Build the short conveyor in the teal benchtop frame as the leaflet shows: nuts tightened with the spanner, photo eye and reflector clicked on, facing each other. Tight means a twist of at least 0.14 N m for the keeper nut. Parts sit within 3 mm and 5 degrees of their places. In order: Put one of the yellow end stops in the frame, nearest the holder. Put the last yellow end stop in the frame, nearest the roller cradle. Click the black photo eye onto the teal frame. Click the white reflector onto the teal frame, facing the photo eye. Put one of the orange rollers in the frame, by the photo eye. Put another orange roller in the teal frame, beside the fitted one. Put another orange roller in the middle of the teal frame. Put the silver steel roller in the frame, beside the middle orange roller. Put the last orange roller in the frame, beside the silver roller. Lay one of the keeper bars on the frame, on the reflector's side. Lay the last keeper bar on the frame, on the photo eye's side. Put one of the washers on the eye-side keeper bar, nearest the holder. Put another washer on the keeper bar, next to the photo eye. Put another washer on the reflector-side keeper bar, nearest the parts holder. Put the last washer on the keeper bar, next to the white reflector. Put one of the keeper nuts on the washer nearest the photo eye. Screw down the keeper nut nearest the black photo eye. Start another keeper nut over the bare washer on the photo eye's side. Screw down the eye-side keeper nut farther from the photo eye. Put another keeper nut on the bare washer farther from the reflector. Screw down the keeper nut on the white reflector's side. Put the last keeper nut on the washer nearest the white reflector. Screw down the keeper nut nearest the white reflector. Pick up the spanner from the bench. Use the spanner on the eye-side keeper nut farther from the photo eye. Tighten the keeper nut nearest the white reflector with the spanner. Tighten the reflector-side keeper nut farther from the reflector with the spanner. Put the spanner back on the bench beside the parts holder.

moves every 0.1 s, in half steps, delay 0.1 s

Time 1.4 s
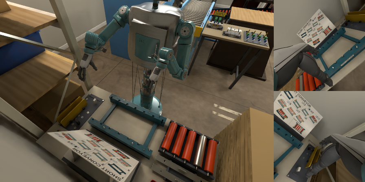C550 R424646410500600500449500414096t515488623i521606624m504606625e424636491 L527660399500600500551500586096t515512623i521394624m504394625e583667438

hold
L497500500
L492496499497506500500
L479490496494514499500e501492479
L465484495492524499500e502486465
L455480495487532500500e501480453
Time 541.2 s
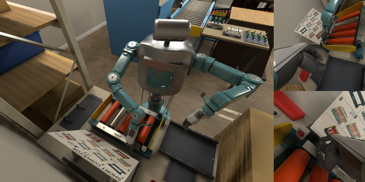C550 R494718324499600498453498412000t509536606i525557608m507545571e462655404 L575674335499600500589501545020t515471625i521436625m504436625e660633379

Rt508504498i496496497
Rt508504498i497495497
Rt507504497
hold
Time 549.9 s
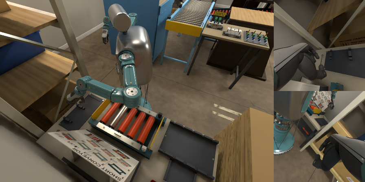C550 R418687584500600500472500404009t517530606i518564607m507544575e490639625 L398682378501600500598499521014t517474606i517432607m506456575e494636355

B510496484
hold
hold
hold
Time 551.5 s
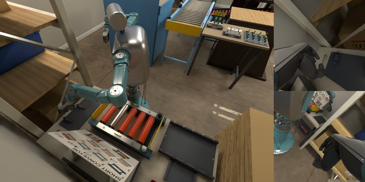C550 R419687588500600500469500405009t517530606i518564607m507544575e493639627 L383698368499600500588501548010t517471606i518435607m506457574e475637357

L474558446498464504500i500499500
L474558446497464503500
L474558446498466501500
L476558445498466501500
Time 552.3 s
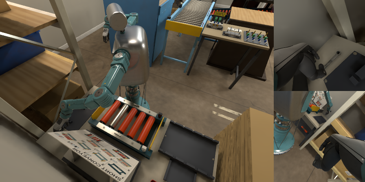C550 R419687588500600500469500405009t517530606i518564607m507544575e493639627 L373722346498600497553504585011t517472606i518434607m506456574e455643360

L490536478498486501500e466512512
L494528489
L497516497
hold
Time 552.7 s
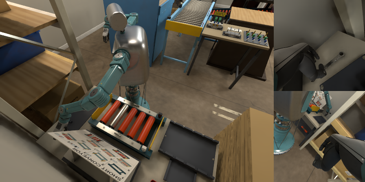C550 R419687588500600500469500405009t517530606i518564607m507544575e493639627 L371729341497600497545504589011t517472606i518434607m506456574e448646363

hold
hold
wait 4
L500518500499498498500
L500534497
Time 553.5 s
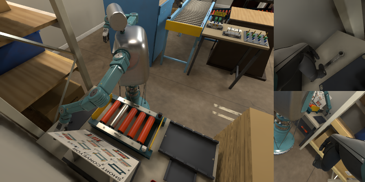C550 R419687588500600500469500405009t517530606i518564607m507544575e493639627 L371730341497600496545504589011t517472606i518434607m506456574e448647363

L500538497
L500530500
L499520498
L497510497
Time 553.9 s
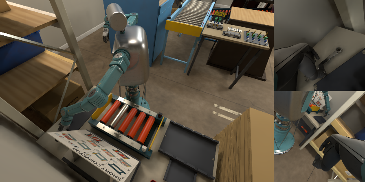C550 R419687588500600500469500405009t517530606i518564607m507544575e493639627 L371737341498600496545504589011t517472606i518434607m506456574e445650364

L499506496
L498506494
L498504494
L496504495
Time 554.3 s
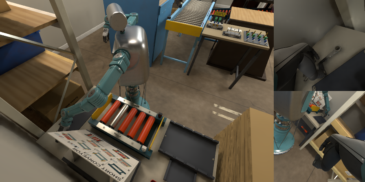C550 R419687588500600500469500405009t517530606i518564607m507544575e493639627 L371739340498600496545505589011t517472606i518434607m506456574e444651365

hold
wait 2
Lt500495500i500505500
hold
hold
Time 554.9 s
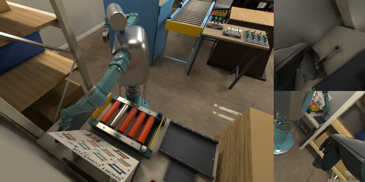C550 R419687588500600500469500405009t517530606i518564607m507544575e493639627 L370739340498600496545504589010t517471606i518435608m506456574e443651365

Li501505500
hold
Lt500499500i500505500
Lt501502500i500501500
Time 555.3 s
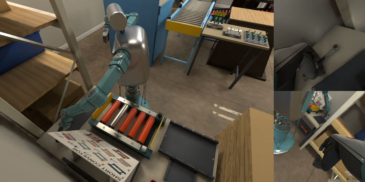C550 R419687588500600500469500405009t517530606i518564607m507544575e493639627 L370739340498600496545505589003t517467606i518441608m506456574e443651365

Lt500499499i500502499m500500498
Lt501498499m500500497
Lt500496499i500503499m500500497
Lm500500497
Li501504499m500500497
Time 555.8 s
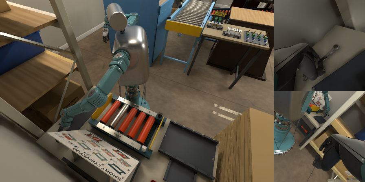C550 R419687588500600500469500405009t517530606i518564607m507544575e493639627 L370739340498600496545505589002t518466605i518442608m506456571e443651365

Lm500500497
Lm500500497
hold
L500492500m500500497
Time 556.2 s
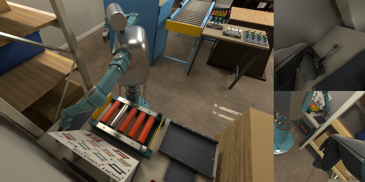C550 R419687588500600500469500405009t517530606i518564607m507544575e493639627 L370739340498600496545505589001t518466606i519442608m506456567e443651365

L500476500
L500464503500504500500
L502462509500508500500
L502468519500516500500
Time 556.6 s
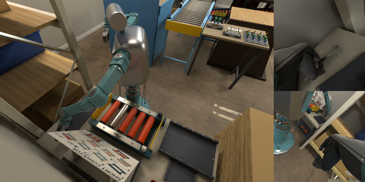C550 R419687588500600500469500405009t517530606i518564607m507544575e493639627 L370734340498600496546505588001t518466606i519443608m506456565e445649364

L501476527500526500500
L504480533500534500500
L503482536500536500500
L502486537502538499500
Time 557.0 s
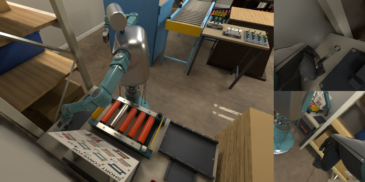C550 R419687588500600500469500405009t517530606i518564607m507544575e493639627 L371728346497600496563505578001t518466606i519443608m506456565e451646361

L500488538502538499500
L503490539500538500500
L503492539500538500500
L503494539500538500500
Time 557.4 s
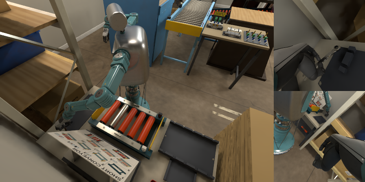C550 R419687588500600500469500405009t517530606i518564607m507544575e493639627 L371726354497600497582505557001t518466606i519443608m506456565e456644360

L503496542502538499500
L504498540502538499500
L503498542501538502500
L501498540501536502500
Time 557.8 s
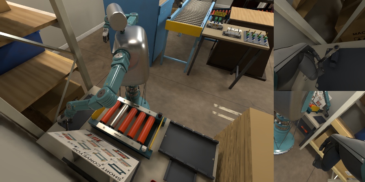C550 R419687588500600500469500405009t517530606i518564607m507544575e493639627 L372725363496600498595504532001t518466606i519443608m506456565e459643359

L503500539502536499500
L503500539502538499500
L504500540500538500500
L504498540500538500500
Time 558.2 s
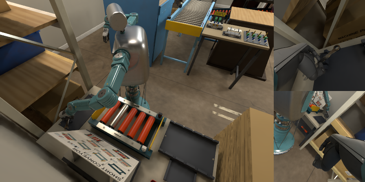C550 R419687588500600500469500405009t517530606i518564607m507544575e493639627 L373725371496600500600504505001t518466606i519443608m506456565e460643359

L503498542502538499500
L503500542502538499500e486494501
L501500540500538500500
L500498538500538500500
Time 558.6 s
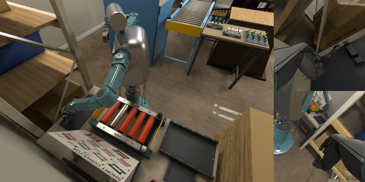C550 R419687588500600500469500405009t517530606i518564607m507544575e493639627 L373725380496600501597504478001t518466606i519443608m506456565e459642359

L503500539500536500500
L504504533500530500500
L503516526500522500500
L500522516500512500500
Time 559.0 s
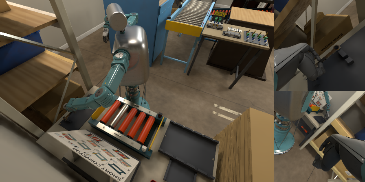C550 R419687588500600500469500405009t517530606i518564607m507544575e493639627 L374726387497600502590504456001t518466606i519443608m506456565e456642359

L499524506t500497499i500505498m500499499
L501520502500502500500
L503518500
L500512500
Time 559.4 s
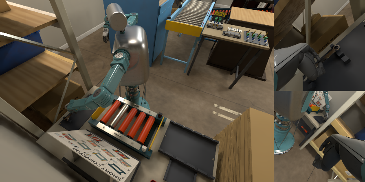C550 R419687588500600500469500405009t517530606i518564607m507544575e493639627 L374731389497600502588504452002t517466607i518443608m506455564e454644360

L500506500
L500502500
hold
hold
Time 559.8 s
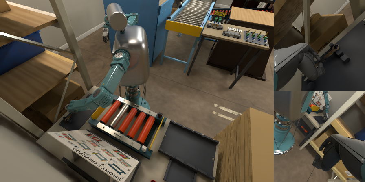C550 R419687588500600500469500405009t517530606i518564607m507544575e493639627 L374732389497600502588504452002t517466606i518443609m506455564e453644361

Lt500498499i500502499
L500500500t500500501i500501500
Lt500501500i500499500
Lt500502500i500498500
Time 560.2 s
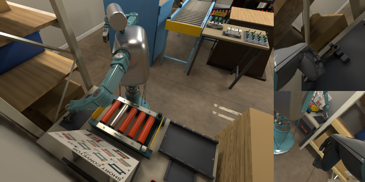C550 R419687588500600500469500405009t517530606i518564607m507544575e493639627 L374732389497600502588504452002t517467607i518443609m506455564e453644361

Lt500503500i500497499
Lt500503500i500497500
Lt500508501i499491499m500501504
Lt500505501m500500506
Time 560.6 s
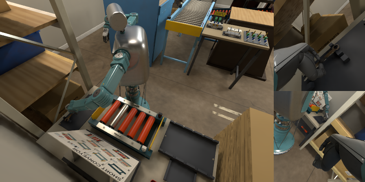C550 R419687588500600500469500405009t517530606i518564607m507544575e493639627 L374732389497600502588504452007t517470607i518439608m506455564e453644361

Lt500503500m500500506
Lm500500506
L500496500
L500482500
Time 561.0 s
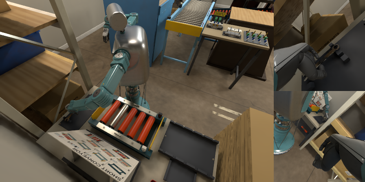C550 R419687588500600500469500405009t517530606i518564607m507544575e493639627 L374732389497600502588504452015t517474607i517432608m506456572e453644361

L500468500m500500502
L500462500m500500501
L500462500
L499470498
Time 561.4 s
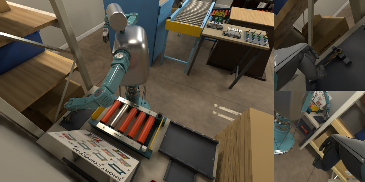C550 R419687588500600500469500405009t517530606i518564607m507544575e493639627 L374725389497600502588504452015t517474607i517432608m506456574e455643360

L500480500
L500490500
hold
hold
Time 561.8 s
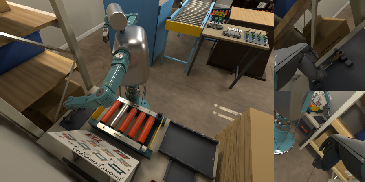C550 R419687588500600500469500405009t517530606i518564607m507544575e493639627 L374721389497600502588504452015t517474607i517432608m506456574e457642359

hold
Lt500500501i500499502m500500501
Lt501506509i499492511m499499512
Lt500519516i500477517m498491532
Lt499530515i502470513m498462546
Lt500531507i504476505m498441537
